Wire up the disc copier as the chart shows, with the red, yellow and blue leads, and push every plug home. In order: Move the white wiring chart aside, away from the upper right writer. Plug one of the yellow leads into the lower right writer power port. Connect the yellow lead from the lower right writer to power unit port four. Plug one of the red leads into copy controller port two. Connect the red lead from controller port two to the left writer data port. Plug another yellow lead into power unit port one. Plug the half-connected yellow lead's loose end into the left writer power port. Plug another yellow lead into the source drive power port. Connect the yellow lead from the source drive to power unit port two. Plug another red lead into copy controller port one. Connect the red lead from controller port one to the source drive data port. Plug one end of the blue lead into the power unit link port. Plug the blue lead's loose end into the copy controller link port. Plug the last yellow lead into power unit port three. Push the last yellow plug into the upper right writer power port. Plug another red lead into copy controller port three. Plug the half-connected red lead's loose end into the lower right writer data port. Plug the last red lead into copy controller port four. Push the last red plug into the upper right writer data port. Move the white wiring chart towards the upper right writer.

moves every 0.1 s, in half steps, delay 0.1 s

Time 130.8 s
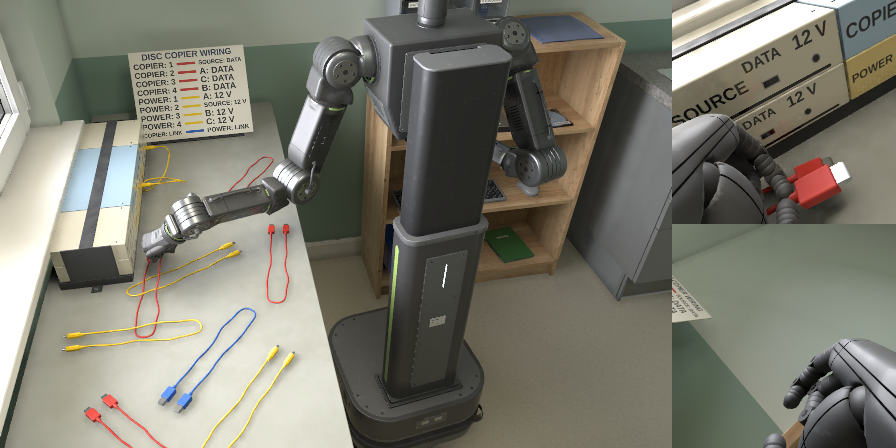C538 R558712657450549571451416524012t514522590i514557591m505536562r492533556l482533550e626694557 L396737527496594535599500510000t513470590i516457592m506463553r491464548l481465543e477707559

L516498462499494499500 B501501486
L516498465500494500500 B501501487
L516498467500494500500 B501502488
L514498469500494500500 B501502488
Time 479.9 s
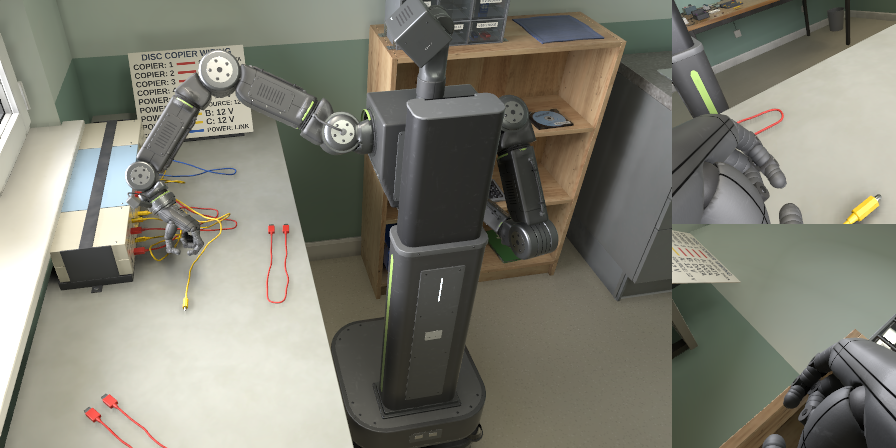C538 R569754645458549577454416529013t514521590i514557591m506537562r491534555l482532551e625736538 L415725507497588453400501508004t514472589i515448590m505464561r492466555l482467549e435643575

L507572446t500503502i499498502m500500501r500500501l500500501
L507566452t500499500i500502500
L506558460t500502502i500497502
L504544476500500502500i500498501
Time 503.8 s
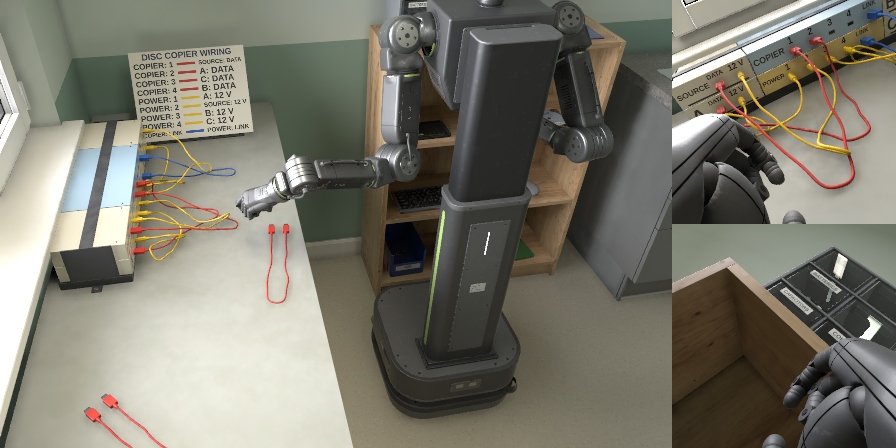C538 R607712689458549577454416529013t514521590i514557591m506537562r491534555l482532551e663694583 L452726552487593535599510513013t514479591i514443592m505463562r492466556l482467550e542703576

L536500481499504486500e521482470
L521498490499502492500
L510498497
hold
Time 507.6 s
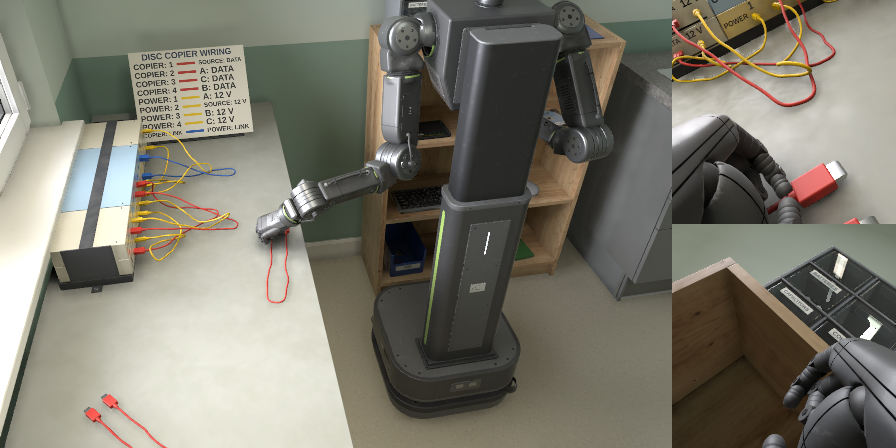C538 R607711689458549577454416529013t514521590i514557591m506537562r491534555l482532551e663694583 L459746554497594534600500508000t515470590i516457591m506463559r492466553l482467548e542707583

L500464502r500500498l500500498
L500462502
L500472502m500500498r500500498l500500498
hold
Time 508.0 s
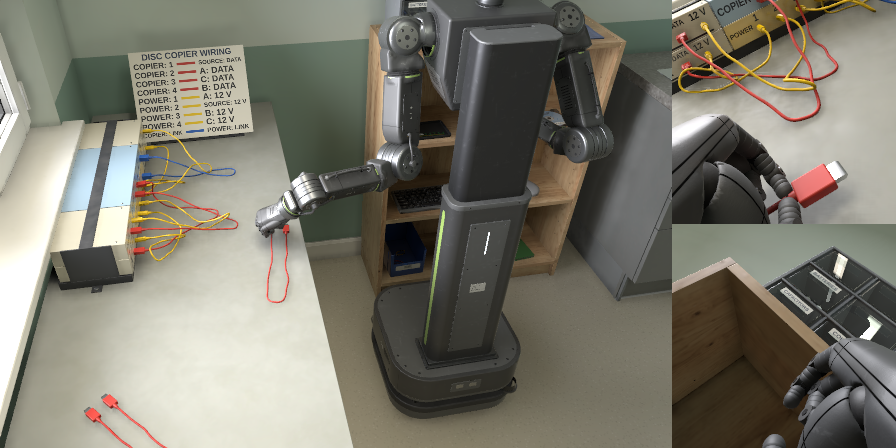C538 R607711689458549577454416529013t514521590i514557591m506537562r491534555l482532551e663694583 L459740554497594533600500508000t515470590i516457592m506463556r492466551l482467545e543706582

hold
Lm500499498r500499498l500499499
hold
L500496500
L500486500
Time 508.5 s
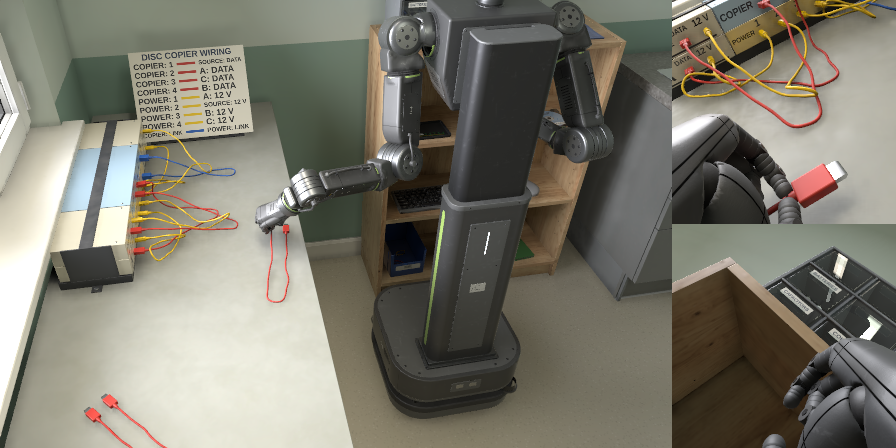C538 R607711689458549577454416529013t514521590i514557591m506537562r491534555l482532551e663694583 L459738554497594534600500508000t515470590i516457592m506462553r492466548l482465543e543706582

L502472502
L502454502
L502442502e509486473
L500444500t501491496i502509495r500499499e511482465
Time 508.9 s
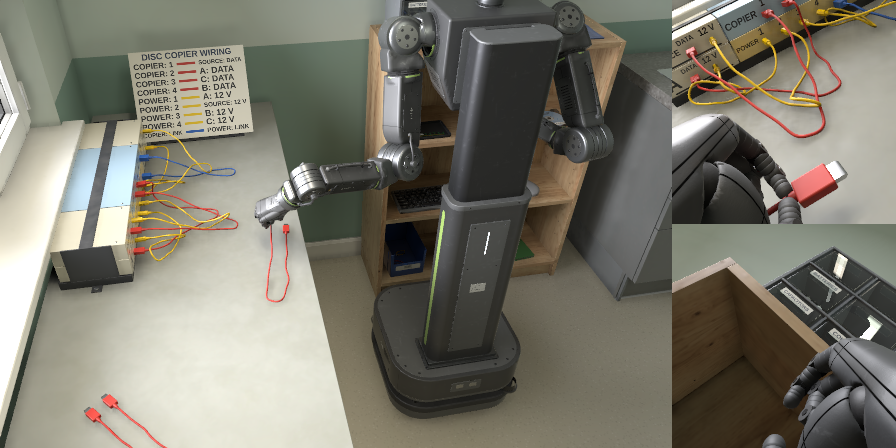C538 R607711689458549577454416529013t514521590i514557591m506537562r491534555l482532551e663694583 L459732554497594533600500508000t515470590i516457592m506462553r492466548l482465543e543706581

L500458502t501489494i502510493e513484467
L500476502t502487493i503512492e508490479
L502488502502500500500t501491496i502508495r499499499l500499499
hold
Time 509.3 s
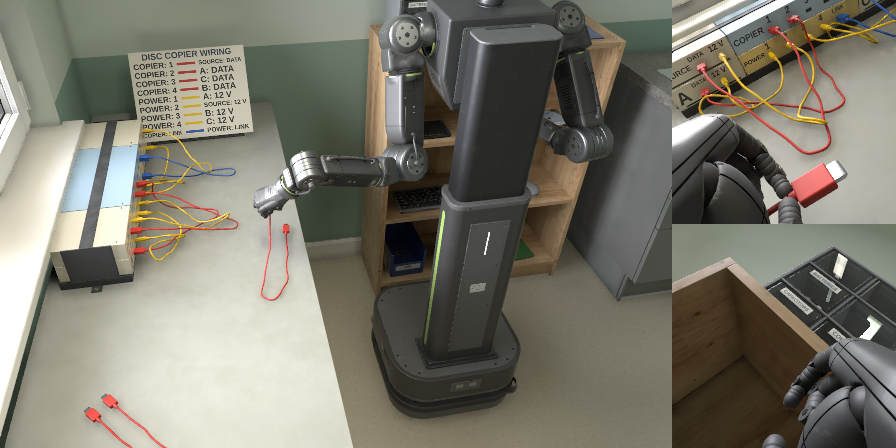C538 R607711689458549577454416529013t514521590i514557591m506537562r491534555l482532551e663694583 L459725554497594534600500508000t515470590i516457592m506462553r492465547l482465543e545703575

hold
L500500502
B500501499
B499507490
B497519473
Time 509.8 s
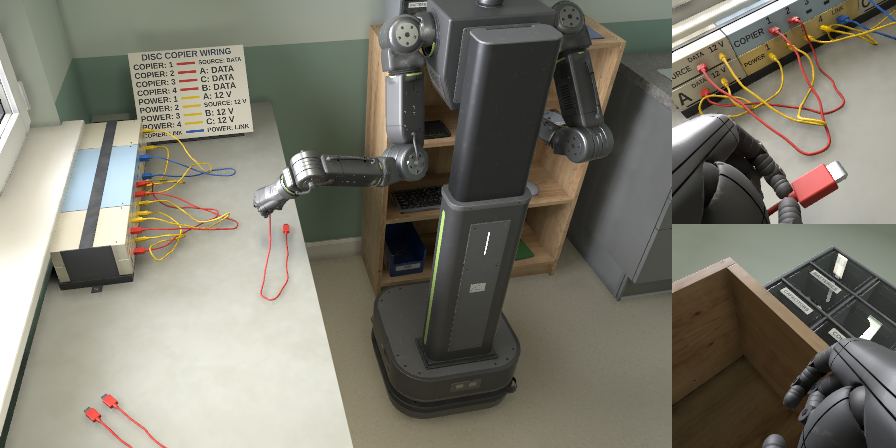C538 R607712689458549577454416529013t514521590i514557591m506537562r491534555l482532551e663694583 L459725554497594534600500508000t515470591i516457592m506462553r491464546l482464542e545703575

B496532456
B496541445
B495544441
B495541444
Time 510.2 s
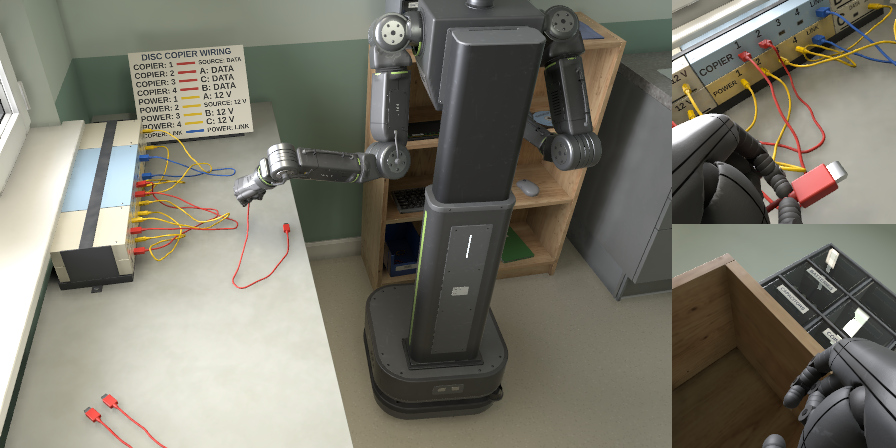C538 R606711684468549581458416534013t514521590i514557591m506537562r491534555l482532551e648694572 L443725567501594534600500496000t515470591i516457592m506462553r491464546l482464542e530703578

B496533454
B498522470
B499509488
hold
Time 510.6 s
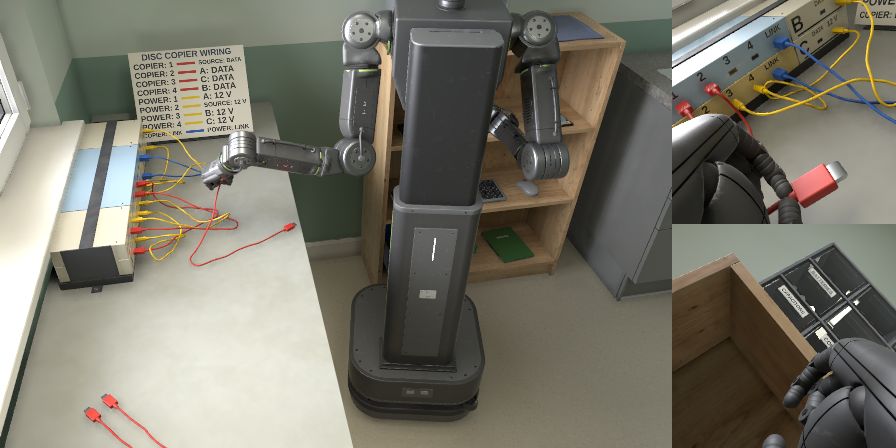C538 R602711678480549585463416540013t514521590i514557591m506537562r491534555l482532551e630694561 L424726585507594534598499482000t515470591i516457592m506462553r491464546l482464542e514703583

hold
hold
hold
hold
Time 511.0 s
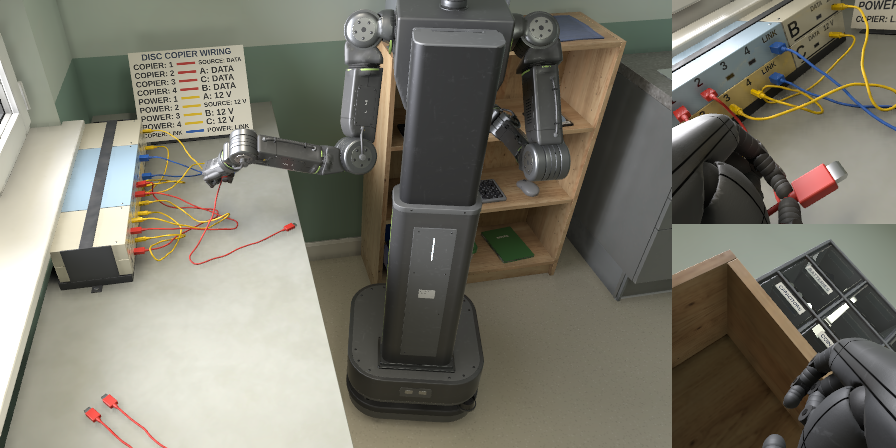C538 R603712678479549585463416540013t514521590i514557591m506537562r491534555l482532551e629694561 L425725585506594534598500482000t515470591i516457592m506462553r491464546l482464542e513703583

hold
hold
L502496502500498500500
L500492502500492500500
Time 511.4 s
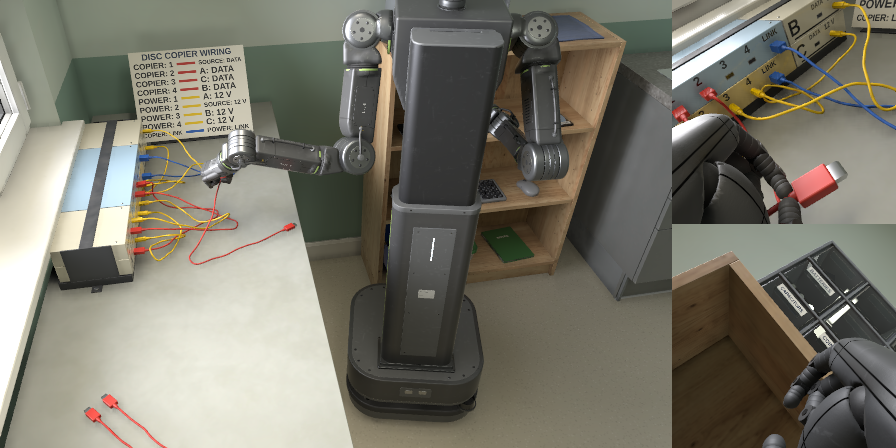C538 R602711678480549585463416540013t514521590i514557591m506537562r491534555l482532551e629694561 L424725585506594534598500482000t515470591i516457592m506462553r491464546l482464542e513703583

L494486503500482500500
L487480506498472500500e497514529
L481478509498464500500e490516538
L473480511500460500500t501490495i502509494
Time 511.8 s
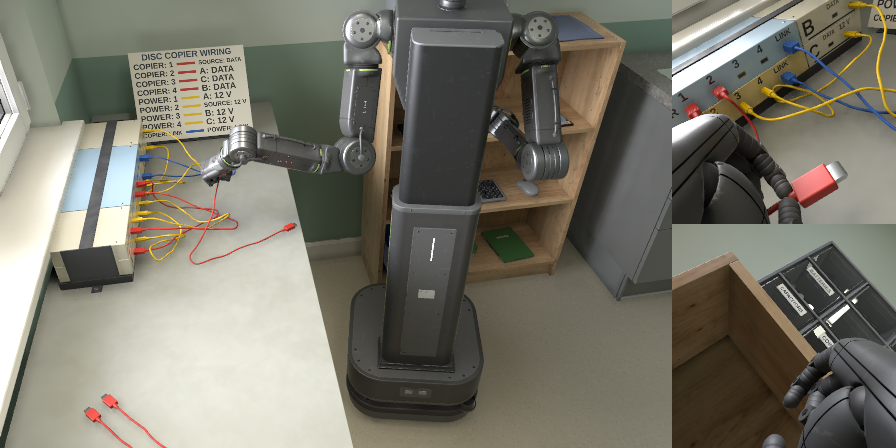C538 R603711678480549585463416540013t514521590i514557591m506537562r491534555l482532551e629694561 L423723585503594534600500492000t515470591i516457592m506462553r491464546l482464542e513704585

L469484511500458500500t501488494i502511493
L467488512500456500500t501490495i502510494
L468490514498456500500t501488494i502511493
L468492514498458500500t501487492i502513491
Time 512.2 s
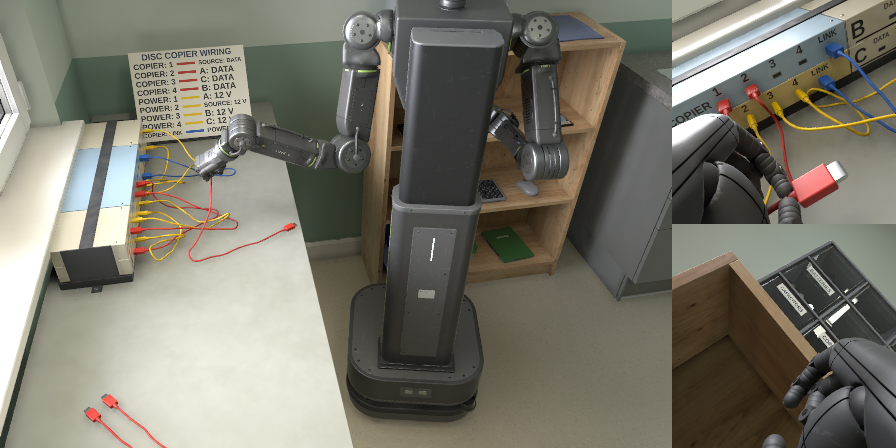C538 R603712678480549585463416540013t514521590i514557591m506537562r491534555l482532551e629694561 L417720587494594534598499518000t515470591i516457592m506462553r491464546l482464542e510706592

L468494514498458500500t502485491i503514489
L467494512498458500500t502483490i503515488
L467496512498456500500t502482489i503517487
L467496512498456500500
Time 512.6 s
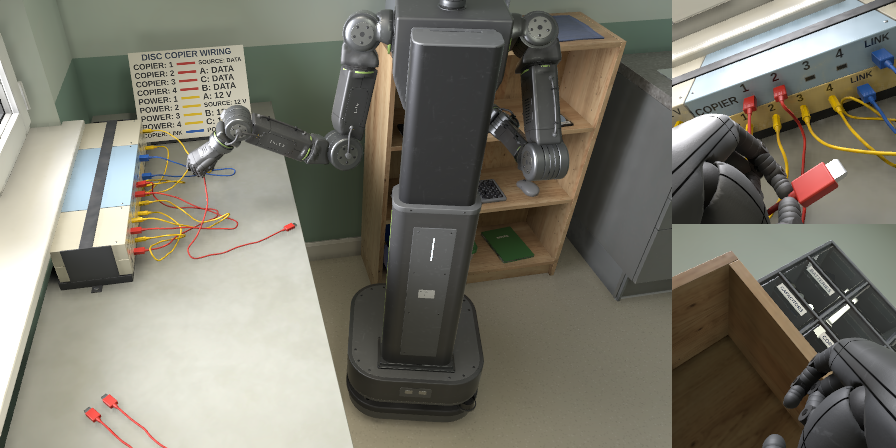C538 R603712678480549585463416540013t514521590i514557591m506537562r491534555l482532551e629694561 L411719589486594530590499544000t515469591i516457592m506462553r491464546l482464542e505708600

L467498512498458500500i504517487
L465500512498458500500
L465500512498458500500e457496568
L465500512498456500500e451490583
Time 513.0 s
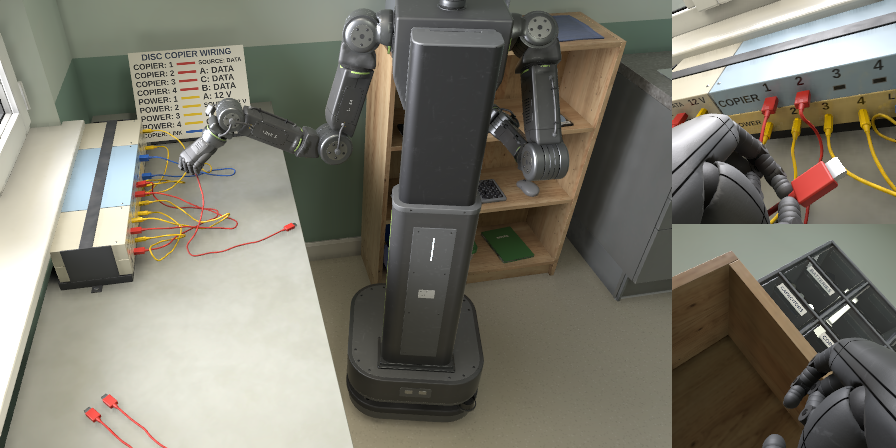C538 R603712678480549585463416540013t514521590i514557591m506537562r491534555l482532551e629694561 L404719591478594525575500567000t515469591i516457592m506462553r491464546l482464542e499708609

L467502512498456500500e450484589
L467504512498456498500e450476588
L467506510500458498500e449470584
L467506510498458498500e448464580
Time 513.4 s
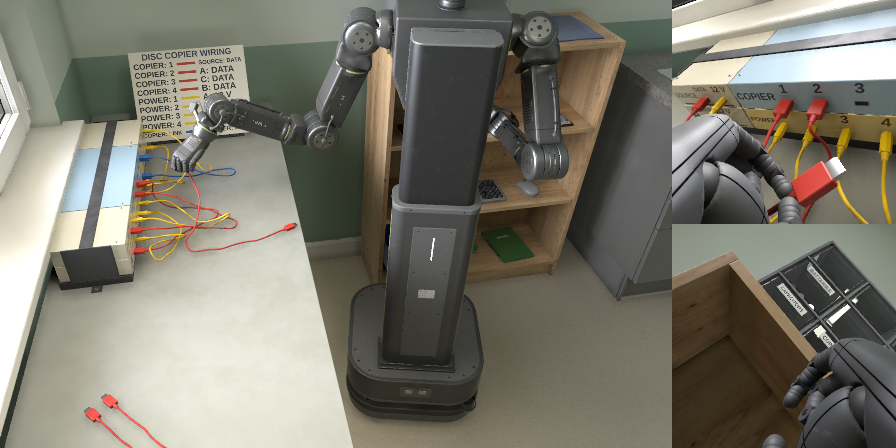C538 R602712678480549585463416540013t514521590i514557591m506537562r491534555l482532551e629694561 L398720592472594518553500584000t515469591i516457592m506462553r491464546l482464542e490706624

L467508510498458500500e449460571
L467508510498458500500e448454564
L469510507498458500500e448450553
L469512507498456498500e446448543
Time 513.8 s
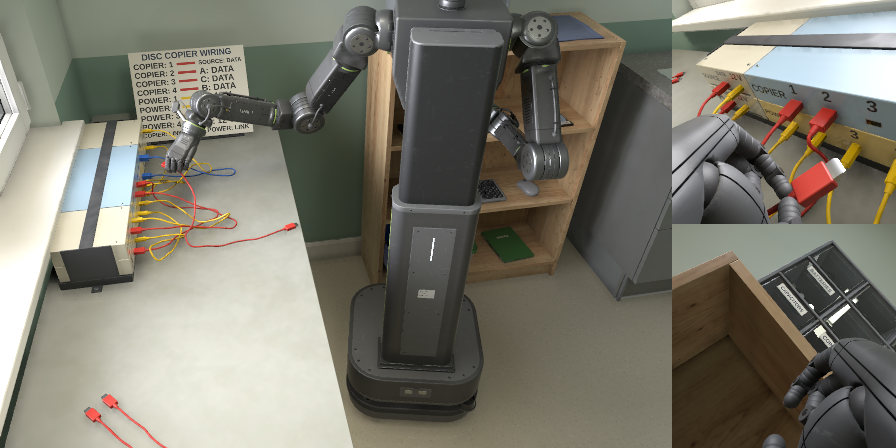C538 R602712678480549585463416540013t514521590i514557591m506537562r491534555l482532551e629694561 L391721593469595509529500596000t515469591i516457592m506462553r491464546l482464542e481699637

L468514505500456498500e445446534
L470516503500458500500e444448519
L472516503498460500500e450454502
L478514502498466500500e458462491
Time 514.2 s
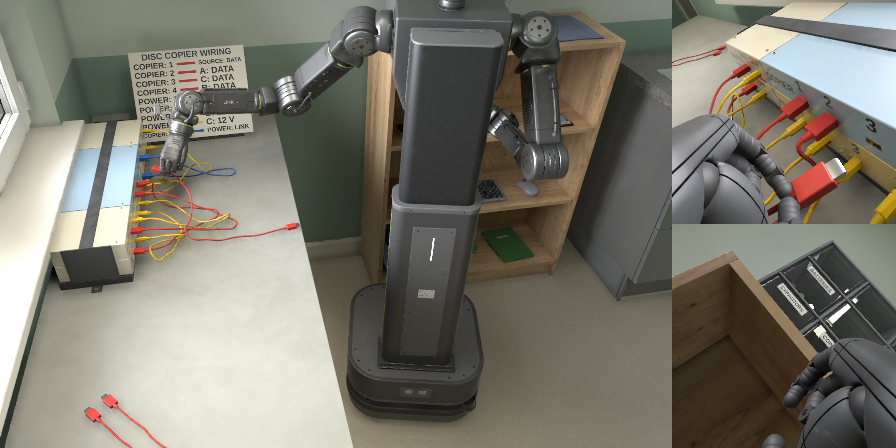C538 R602712678480549585463416540013t514521590i514557591m506537562r491534555l482532551e629694561 L385724594468595501502500600000t515469591i516457592m506462553r491464546l482464542e471689644

L484510501498474500500e465470488
L492506499500484500500t502484490i503515489e479480493
Lt501488494i502511493
Lt501491495i502509494
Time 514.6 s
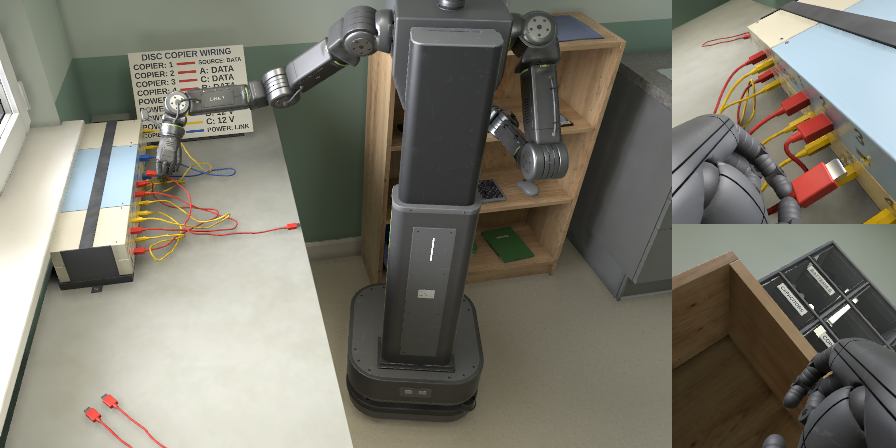C538 R602712678480549585463416540013t514521590i514557591m506537562r491534555l482532551e629694561 L381726594469595494484501599000t515469591i516457592m506462553r491464546l482464542e464683643

hold
hold
hold
hold
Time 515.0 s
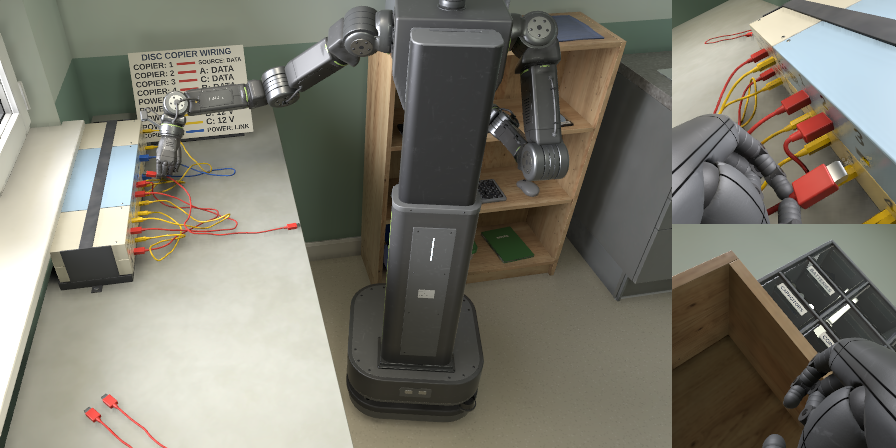C538 R602712678480549585463416540013t514521590i514557591m506537562r491534555l482532551e629694561 L381727594469595494483501599000t514470591i516457592m506462553r491464546l482464542e464683643

L502496498
hold
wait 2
L500502498502496498500
L498504498503492495500e480480491
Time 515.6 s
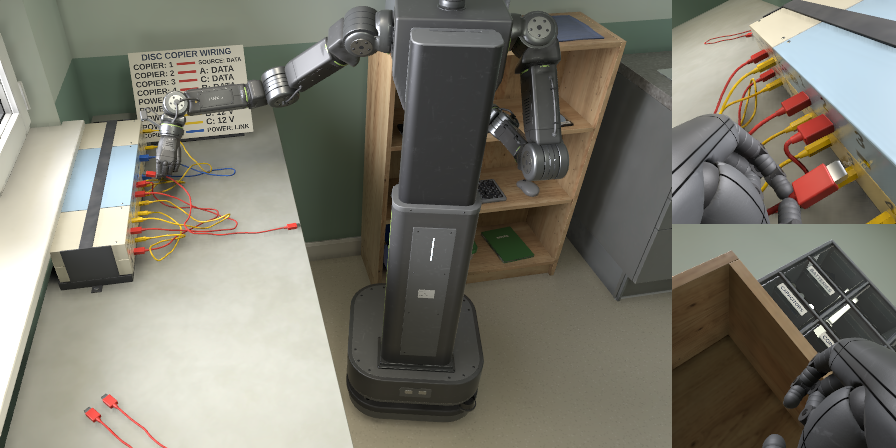C538 R602712678480549585463416540013t514521590i514557591m506537562r491534555l482532551e629694561 L381726594469595494483501599000t514470591i516457592m506462553r491464546l482464542e464683642

L494506499503488493500
L494504501503488491500e469468487
L496502501503492493500
hold
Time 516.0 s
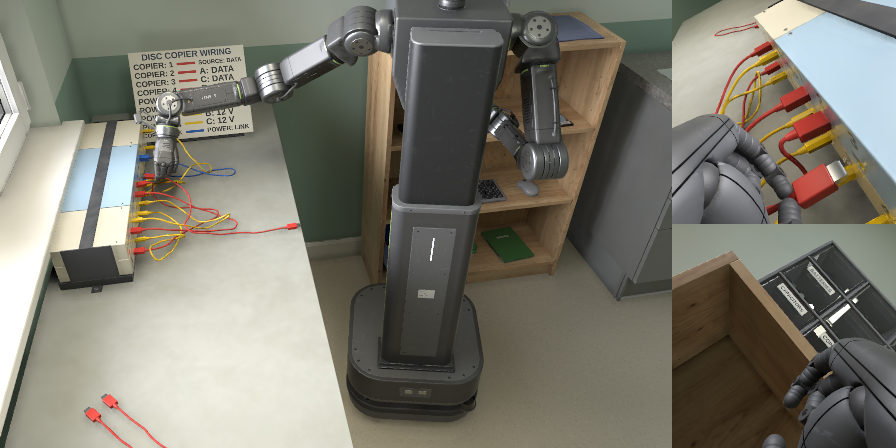C538 R602712678480549585463416540013t514521590i514557591m506537562r491534555l482532551e629694561 L380728593474596493476500597000t514470591i516457592m506462553r491464546l482464542e460679640

hold
hold
L500498500
L496498499
L493498497
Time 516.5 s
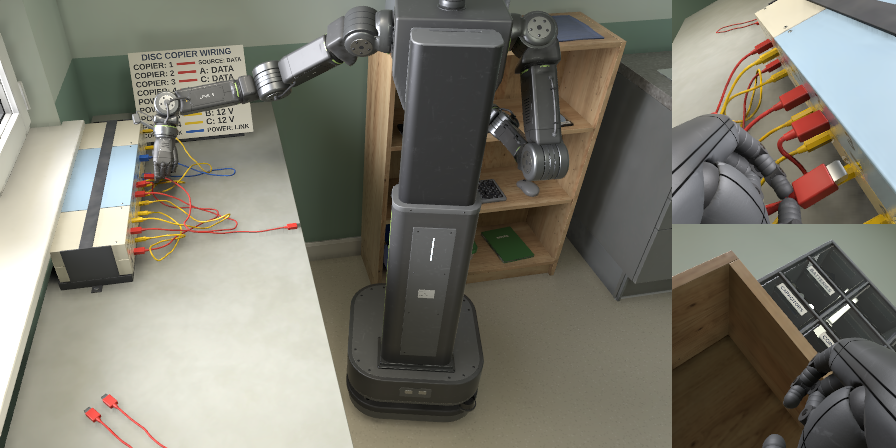C538 R603712678480549585463416540013t514521590i514557591m506537562r491534555l482532551e629694561 L380728594475597494475499597000t514470591i516457592m506462553r491464546l482464542e458677640

L493496497
L494496499
L494498499
L494498499
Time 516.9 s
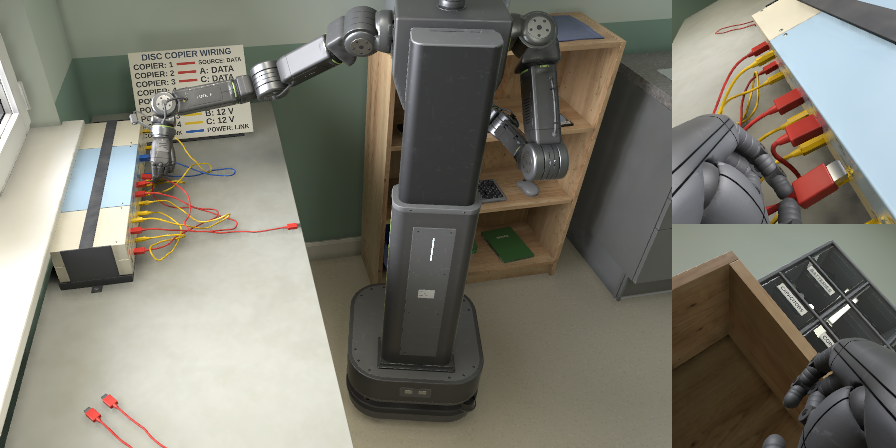C538 R602712678480549585463416540013t514521590i514557591m506537562r491534555l482532551e629694561 L378728593475597494475500597000t515470591i516457592m506462553r491464546l482464542e457676638

L496498499
hold
Lt501489494i502510493
Lt502487493i503512492
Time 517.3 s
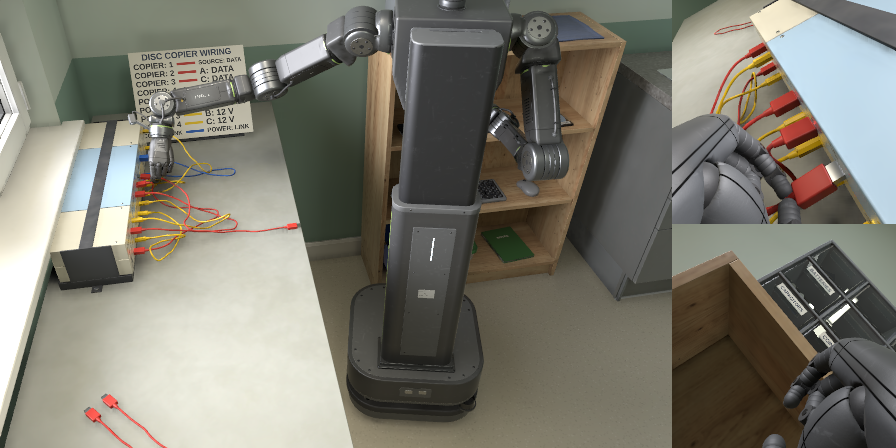C538 R603712678480549585463416540013t514521590i514557591m506537562r491534555l482532551e629694561 L377728593475597494475500597000t514470591i516457592m506462553r491464546l482464542e456675637

Lt502485492i503513490
Lt503484490i504515488
Lt503481488i504517486
L498494500
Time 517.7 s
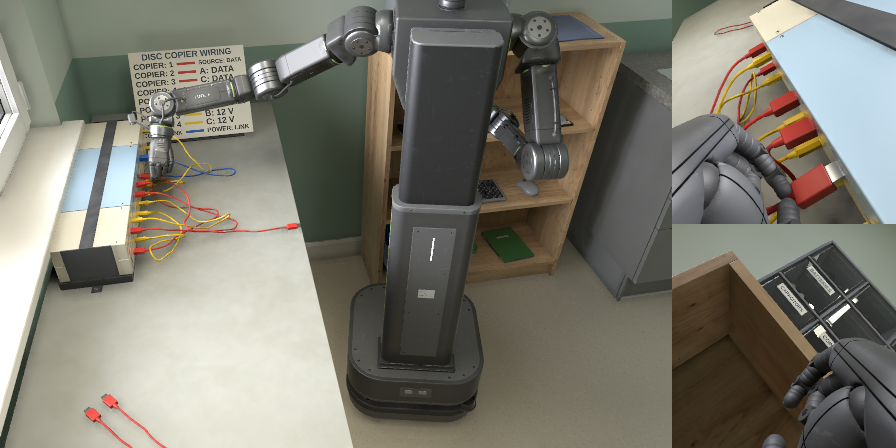C538 R603712678480549585463416540013t514521590i514557591m506537562r491534555l482532551e629694561 L377728593475597494475499597000t514469591i516457592m506462553r491464546l482464542e456675637

L498490500
L498488500
L498488500
L496490499
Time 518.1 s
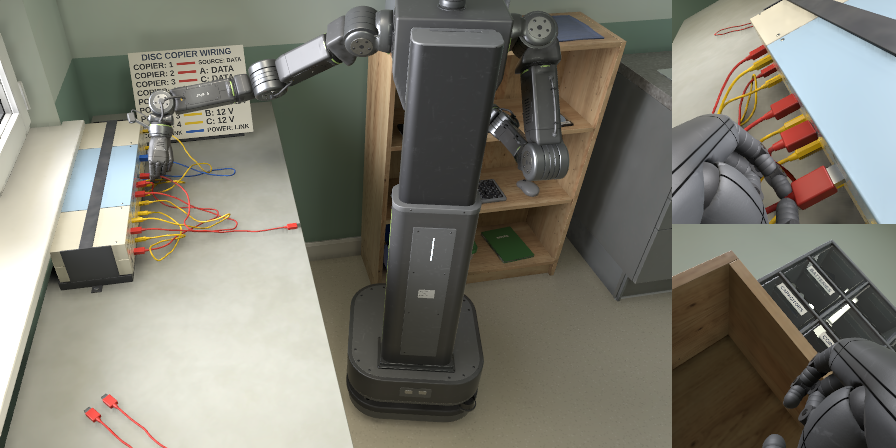C538 R603712678480549585463416540013t514521590i514557591m506537562r491534555l482532551e629694561 L377727593475597494475499597000t513469591i516457592m506462553r491464546l482464542e456675637

L492492499
L489496498
L488496498
L488496498
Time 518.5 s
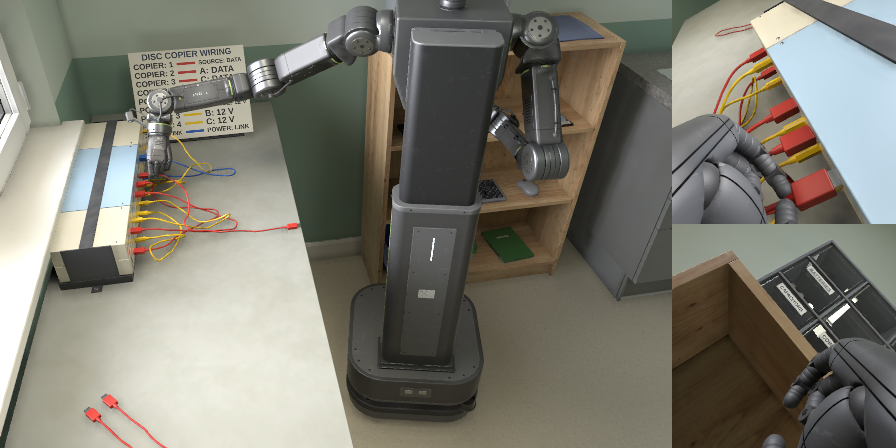C538 R603712678479549585463416540013t514521590i514557591m506537562r491534555l482532551e629694561 L376726593475597494475499597000t512469591i516457592m506462553r491464546l482464542e455674636

L486496498
L483498497
L486498498
hold
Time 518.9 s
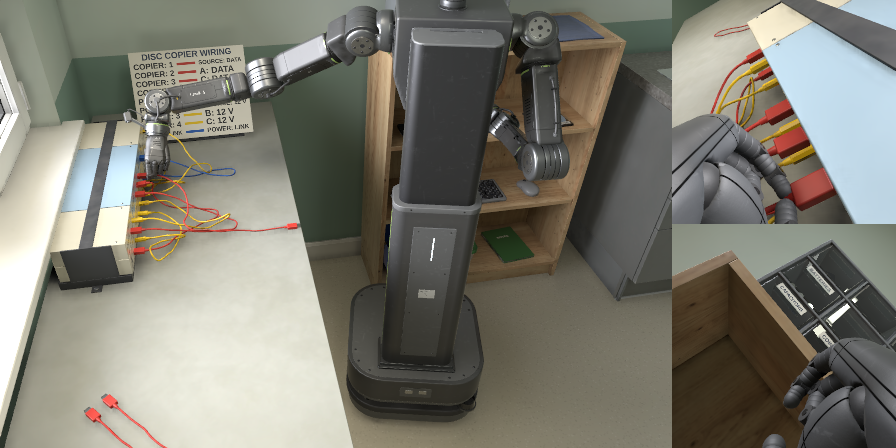C538 R603712678479549585463416540013t514521590i514557591m506537562r491534555l482532551e629694561 L375726593475597494475499597000t512469591i516457592m506462553r491464546l482464542e454673634

hold
hold
L496498499
L502498500t504486491i503512490m500500501r500500501l500500501
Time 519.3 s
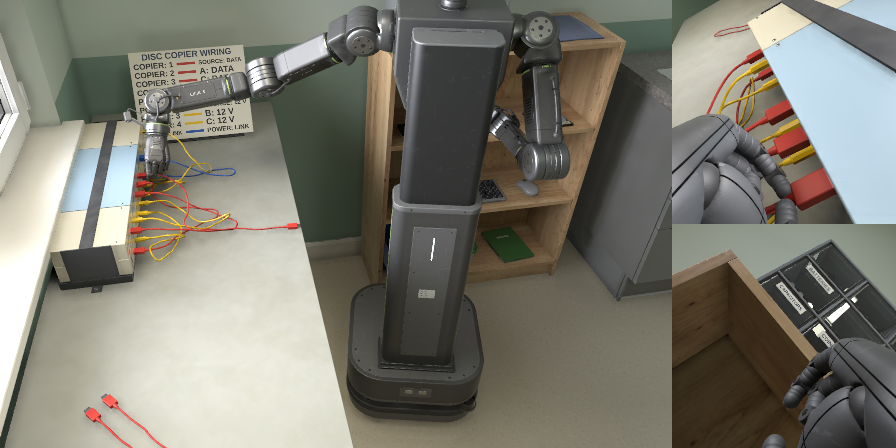C538 R603712678479549585463416540013t514521590i514557591m506537562r491534555l482532551e629694561 L375726593475597494475499597000t512469591i516457592m506462553r491464546l482464542e453672633

L504498499500500500500t503497496i501500496m500502503r501501505l501502504
Lt502507499i499488499m500502506l501502506
L504494499t501510500i498486500m500500505r500502507l501502506
L506490499t501511501i498486501m499500505r500501504
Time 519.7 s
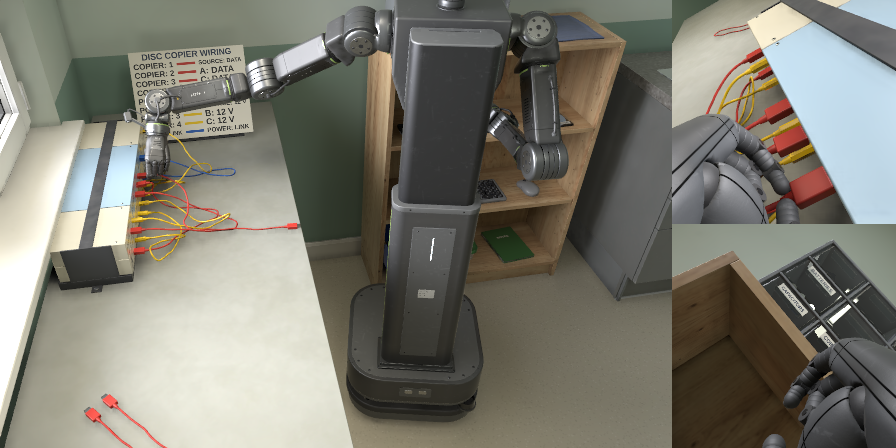C538 R602712678480549585463416540013t514521590i514557591m506537562r491534555l482532551e629694561 L375726593475597494475499597002t514472589i516451590m506464557r492465551l482466547e454673635

L511480502i499494501m499500504r500501503e504496522
L515468504t501502500i500499500e506490537
L532452507t500499500r500500501e515486564
L550444508i500501500e524480583
